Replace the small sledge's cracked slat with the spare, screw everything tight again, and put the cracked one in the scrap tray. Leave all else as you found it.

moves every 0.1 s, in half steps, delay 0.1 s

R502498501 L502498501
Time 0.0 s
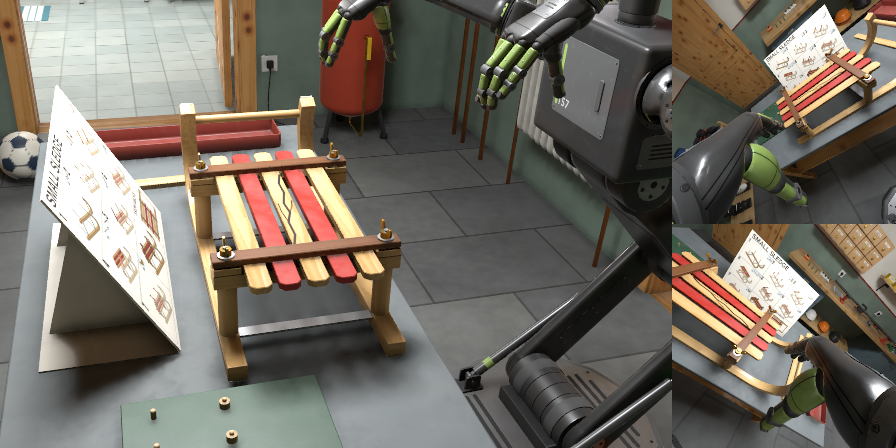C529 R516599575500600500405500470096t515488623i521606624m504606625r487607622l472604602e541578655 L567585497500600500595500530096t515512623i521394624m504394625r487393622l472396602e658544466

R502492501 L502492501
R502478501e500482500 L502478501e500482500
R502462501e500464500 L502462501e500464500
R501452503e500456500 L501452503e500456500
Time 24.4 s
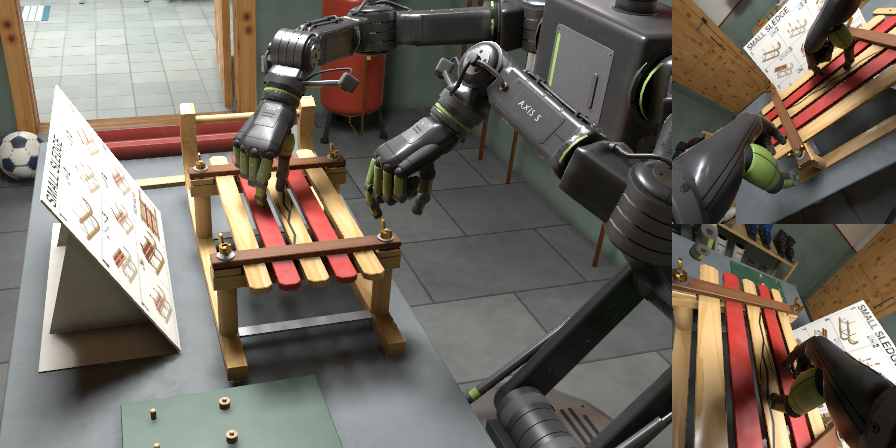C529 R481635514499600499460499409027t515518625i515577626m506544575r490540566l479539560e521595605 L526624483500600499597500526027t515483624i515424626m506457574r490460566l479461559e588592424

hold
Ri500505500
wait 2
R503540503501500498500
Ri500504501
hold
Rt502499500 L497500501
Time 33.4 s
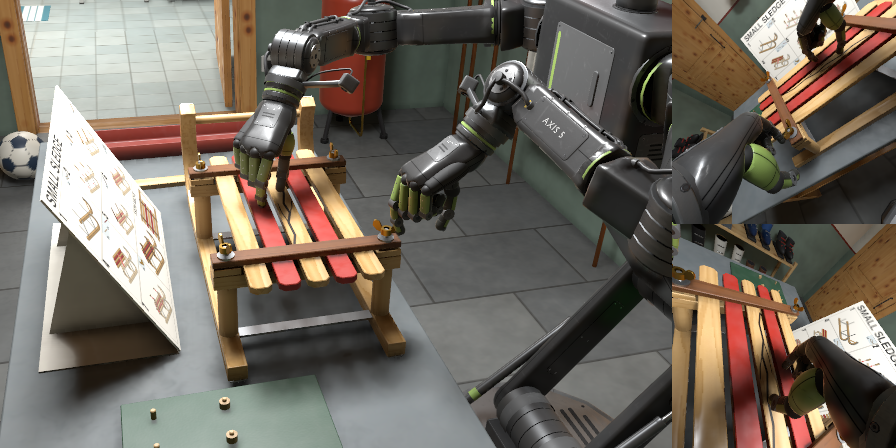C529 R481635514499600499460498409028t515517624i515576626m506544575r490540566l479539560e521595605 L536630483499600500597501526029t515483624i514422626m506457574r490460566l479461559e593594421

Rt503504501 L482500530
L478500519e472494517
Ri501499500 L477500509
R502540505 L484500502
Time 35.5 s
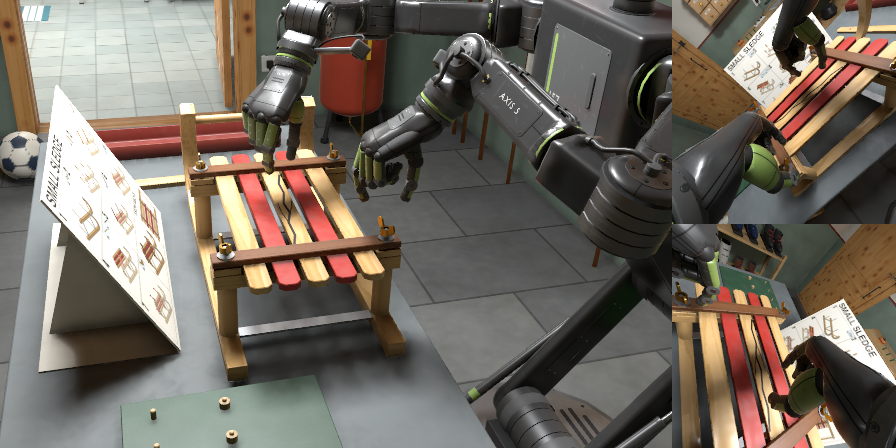C529 R486623521500600500446500416027t516518624i515576626m506544575r490540566l479539560e522588615 L519623492500600499600500502028t515483624i515424625m506457574r490460566l479461559e581592429

R537500548500532500500e512486547 L435500518502534501500
R538500547500532500500e512492543 L436500516501532503500
R538500547500532500500 L437500519501532503500
R536498546500532500500 L435500518501534503500
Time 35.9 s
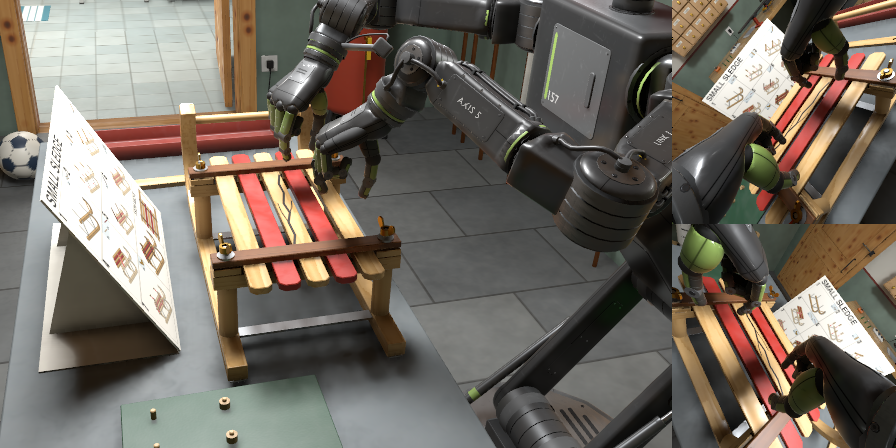C529 R493623530500600500429499430027t515517624i515576626m506544575r490540566l479539560e524586623 L505623495501600500598499480028t515483624i515424625m506457574r490460566l479461559e576592432

R536498546501532498500 L435502518500534500500
R536498546501532498500 L437502519500532500500
R536500546500530500500 L442502517501530503500
R537500544502530501500 L455510513501524503500e475500533
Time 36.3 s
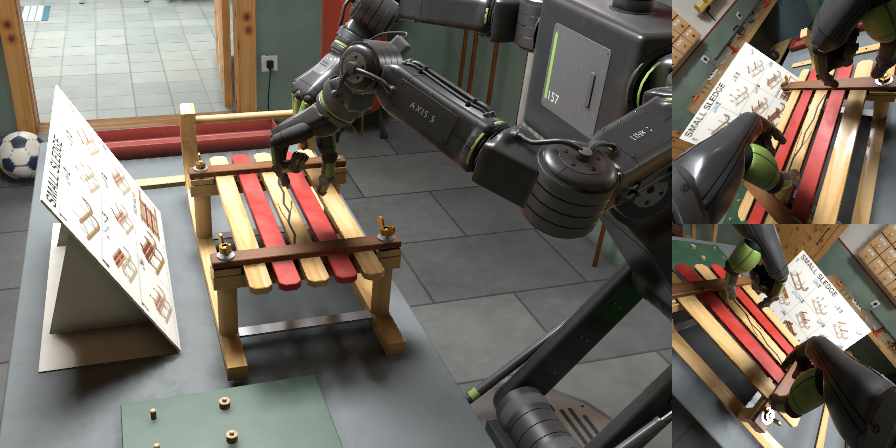C529 R500623541500600499414500449027t515517624i515576626m506544575r490540566l479539560e527586630 L491624499501600500589499455028t515483624i515424625m506457574r490460566l479461559e568593441

R534498541503528499500 L469518509499518502500
R528498532501522498500 L483524504499510502500
R521500523501516498500 L496528500
R513500511502510501500 L503516499
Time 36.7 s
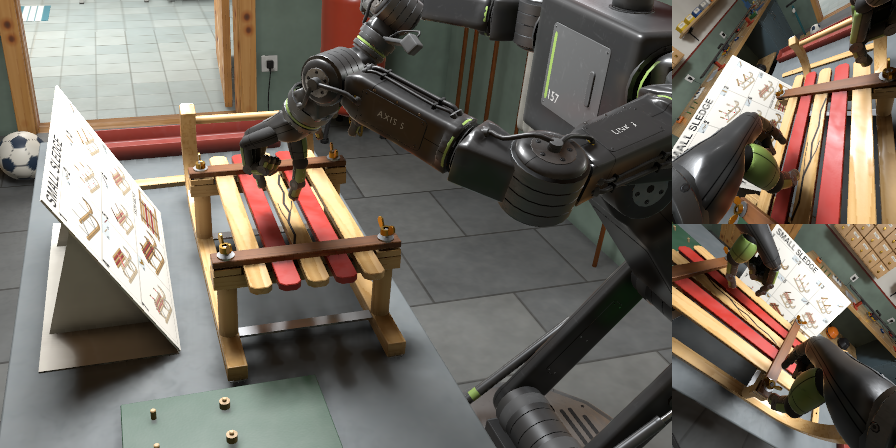C529 R507624550500600499405500469027t515517624i515576626m506544575r490540566l479539560e530585635 L483629502500600500582499443028t515483624i515424625m506457574r490460566l479461559e564595447

R506498502
hold
hold
hold
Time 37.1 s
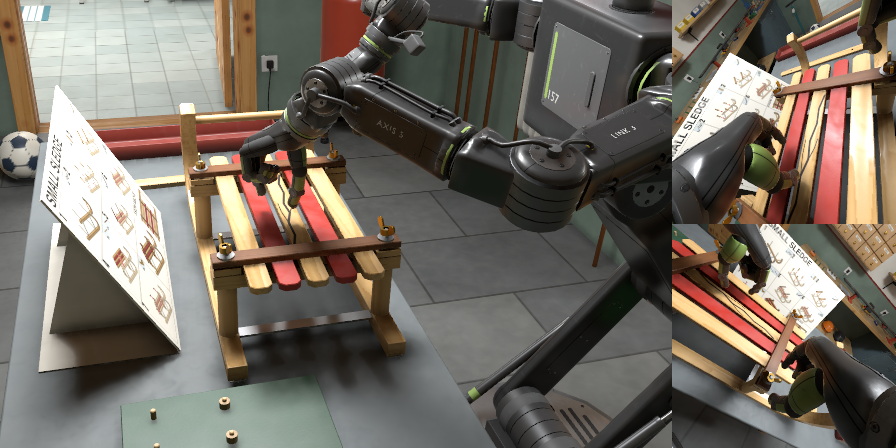C529 R508624551500600500404500472027t515517624i515576626m506544575r490540566l479539560e530585635 L483630502500600500582500443028t515483624i515424625m506457574r490460566l479461559e564595446

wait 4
L505496498
R503498499 L507496498
hold
hold
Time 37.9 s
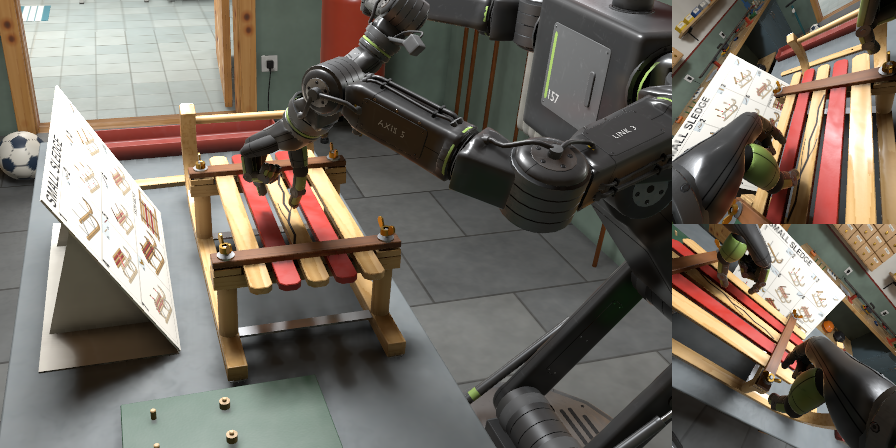C529 R508624551500600500404500472027t515517624i515576626m506544575r490540566l479539560e530585635 L483630501500600500582500443028t515483624i515424625m506457574r490460566l479461559e564595446

R503502499 L503500499
R503516497 L503512499
R503532493500498500500 L505526498
R502534494 L505528498
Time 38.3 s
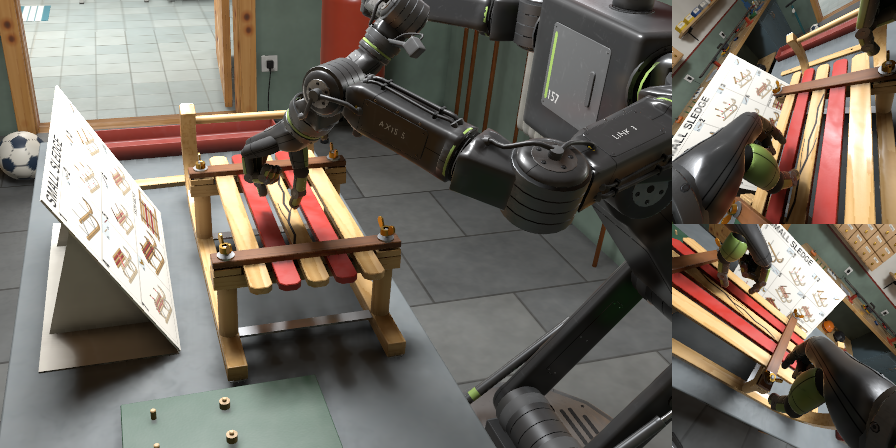C529 R508626551500600500404500472027t515517624i515576626m506544575r490540566l479539560e529587634 L483632501500600500582500443028t515483624i515424625m506457574r490460566l479461559e565597446

R503528499 L505522498
R502514501
L503502499
hold
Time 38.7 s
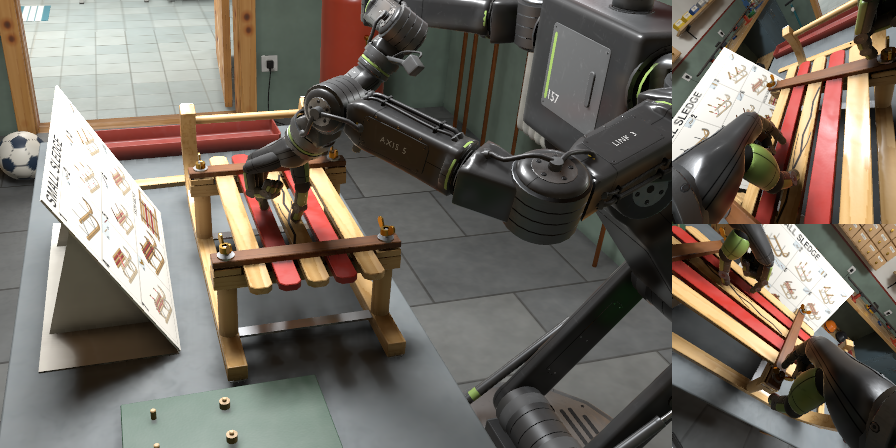C529 R508632550500600500404500471027t515517624i515576626m506544575r490540566l479539560e530589635 L484636501500600500582500443028t515483624i515424625m506457574r490460566l479461559e566599445

hold
R505498493 L502506501
R509498486 L502514501
R517498483 L503520499
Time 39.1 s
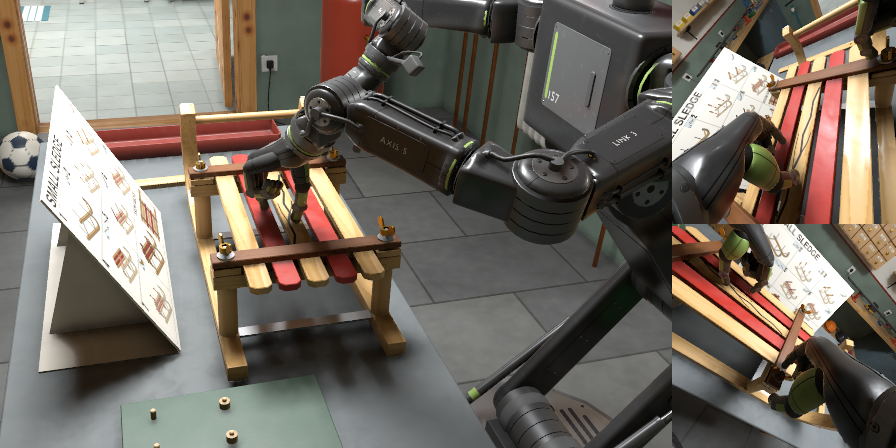C529 R508631550500600500404500471027t515517624i515576626m506544575r490540566l479539560e529589634 L484636501500600500582500443028t515483624i515424625m506457574r490460566l479461559e566599445

R524498481e490496481 L503526499t500499500
R530500490e494494489 L503532499
R534500500 L503536497
R534500513501500498500i500497499 L505536498
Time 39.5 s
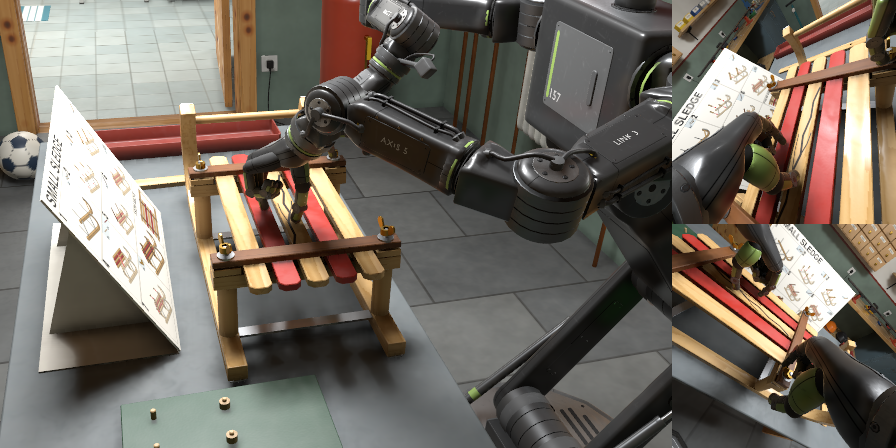C529 R514632547499600500404499472029t515517624i515579626m506544575r490540566l479539560e528589631 L483636501499600500582501443029t515484624i515425625m506457574r490460566l479461559e565599446

R523496524i500496499
R507498533i500495499 Lt500497501
R490500537
R477500532 Li500499501
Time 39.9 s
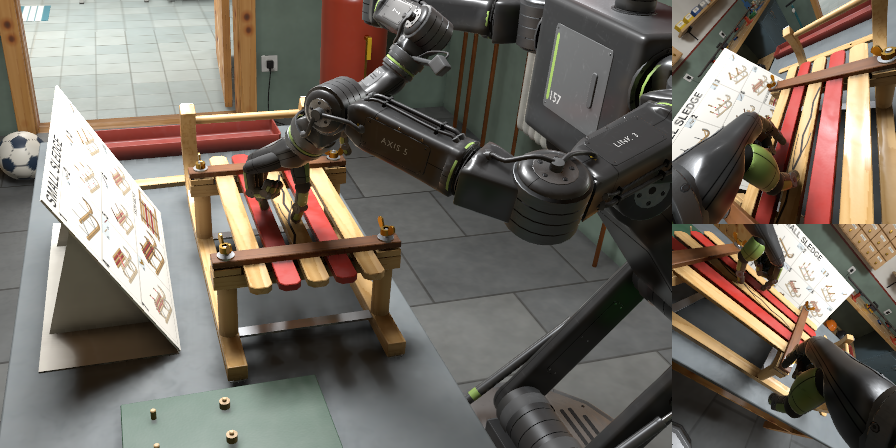C529 R519631552500600500404500471027t515517624i516576625m506544575r490540566l479539560e530589635 L484636501499600500582501443028t515484624i515424625m506457574r490460566l479461559e565599446

R467500524
R459500512i499501500 Li500499501
R458500499
R463500486i498505501
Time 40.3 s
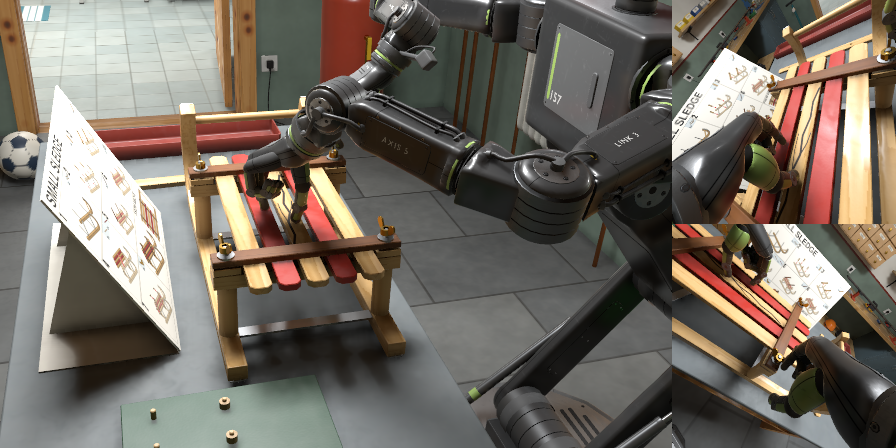C529 R513631556500600500404500471025t515517624i516571625m506544575r490540566l479539560e533589640 L484636501499600500582501443028t514483625i515424626m506457574r490460566l479461559e565599446

R471502474i498507501 Lt501498500
R488502465i498508501
R504500461i499507501e480494462 Lt501497500
R518500464i500505500e482492468 L503538497i500497500
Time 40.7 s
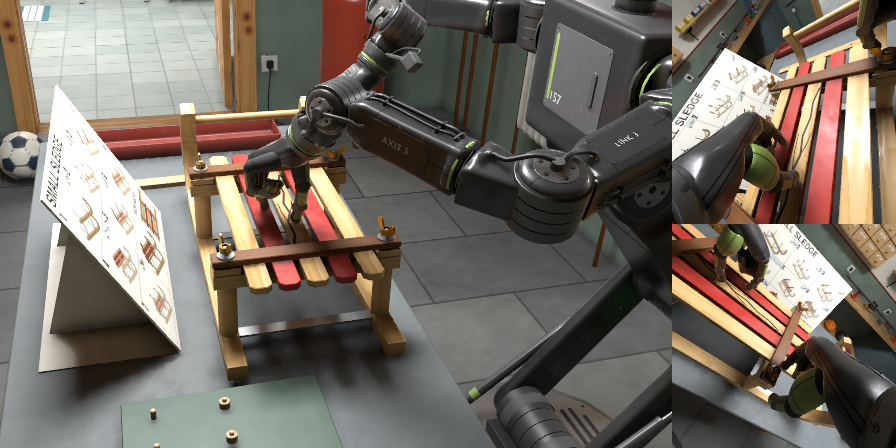C529 R508631552500600500404500472027t515517624i514575625m506544575r490540566l479539560e530590636 L484636501499600500582501443028t514484625i515425626m506457574r490460566l479461559e565599446

R528498472
R535498486i502498500 Lt501496500i500496500
R537498499i502495500 Li501497500
R531500514i502493500 Lt502496500
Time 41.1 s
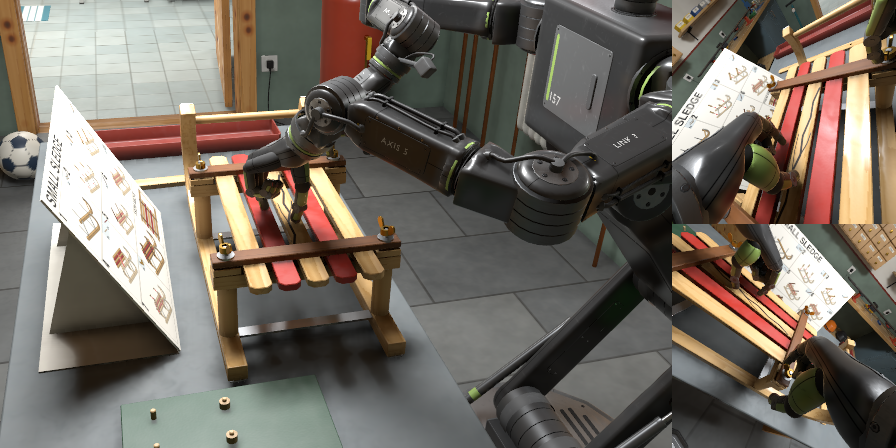C529 R515631547500600500404500472031t515517624i514583626m506544575r490540566l479539560e528589631 L484636501499600500582500443028t515483624i515425625m506457574r490460566l479461559e565600446

R520500525i502492500 Lt501496500i500497500
R505500532i501491500 Lt501496500
R491500535i500492499
R475500531 Li500498501
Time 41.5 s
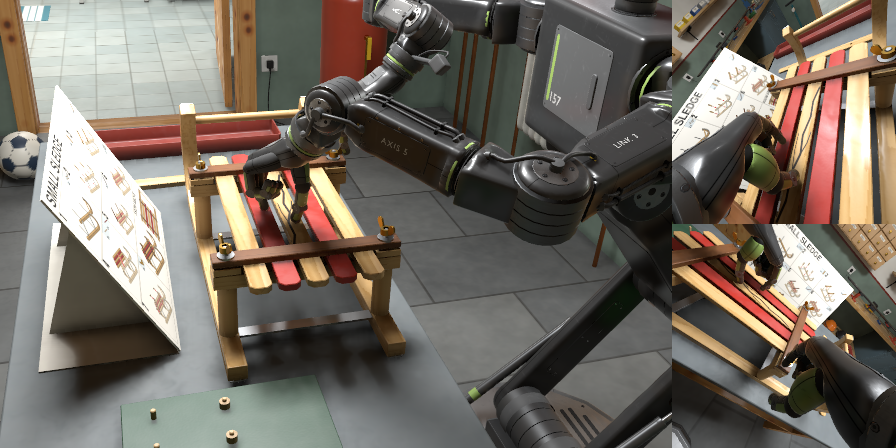C529 R518631552500600500404500471028t515517624i516577626m506544575r490540566l479539560e530589635 L484636501499600500582500443028t515483624i515423625m506457574r490460566l479461559e565600446

R465500523
R458500510
R458500497i499503501
R463500484i498506501
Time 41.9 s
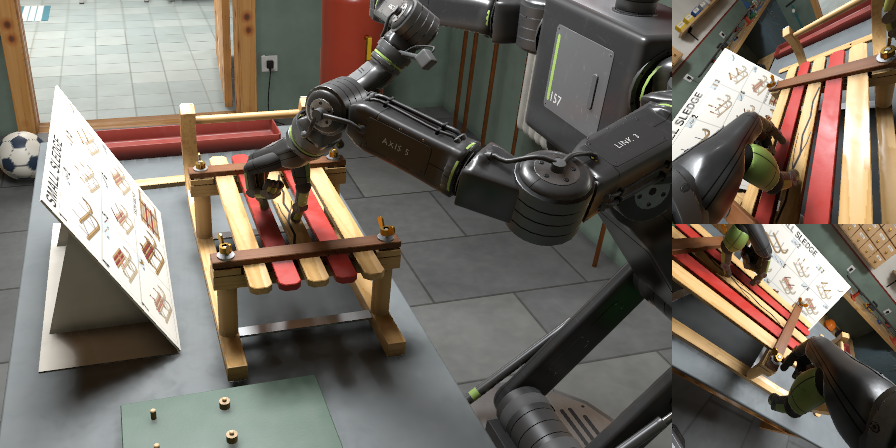C529 R513631556500600500404500471024t515517624i516569624m506544575r490540566l479539560e533589640 L484636501499600500582501443028t515482624i515423625m506457574r490460566l479461559e565600446

R472502472i498508501
R488502463i498510501e480494467
R504500461i499509501 Lt501496501
R517500466i500506500
